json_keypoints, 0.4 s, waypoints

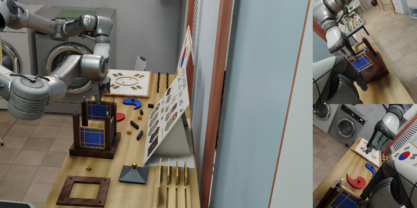R 524 62 175, 1 10 -100, 4 99 10, 0, tips 17 41 134, 18 57 136, 7 49 68, -11 47 60. L 481 250 202, 0 0 -100, -17 98 0, 17, tips 15 -27 134, 16 -75 136, 7 -46 80, -11 -44 71. Base. Camera 848 -1397 842, -6 91 -41, 100 9 4
{"right": {"points": [523.6, 50.4, 294.6, 523.8, 52.1, 174.2, 524.7, 72.0, 176.1], "thumb": [17.0, 40.9, 134.0], "index": [17.9, 57.0, 135.6], "middle": [7.0, 48.8, 67.7], "ring": [-10.7, 47.0, 60.3]}, "left": {"points": [480.6, 249.7, 322.1, 477.9, 268.1, 202.2, 484.3, 231.7, 202.1], "thumb": [14.8, -27.5, 133.7], "index": [16.4, -74.7, 135.5], "middle": [6.7, -46.4, 79.9], "ring": [-10.7, -43.6, 70.9]}, "base": [0.0, 0.0, 0.000]}

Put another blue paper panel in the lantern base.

{"right": {"points": [522.0, 51.6, 243.4, 523.4, 52.5, 123.0, 524.4, 72.4, 124.8], "thumb": [17.0, 51.9, 131.1], "index": [19.7, 45.0, 130.7], "middle": [7.0, 48.1, 67.9], "ring": [-10.7, 46.3, 60.7]}, "left": {"points": [480.6, 249.6, 322.1, 477.8, 268.2, 202.2, 484.3, 231.5, 202.1], "thumb": [14.7, -27.0, 134.2], "index": [16.0, -74.7, 135.5], "middle": [6.6, -46.6, 79.9], "ring": [-10.7, -43.5, 70.4]}, "base": [-0.2, 0.0, 0.000]}
